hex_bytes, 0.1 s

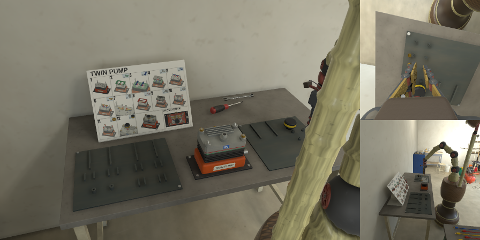R 540 703 914, -1 100 0, -88 -1 -47, 19. Base. Camera 1582, 0 59 81, 100 0 0

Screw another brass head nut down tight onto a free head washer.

7FD7628637EF8158BFDB1800800800
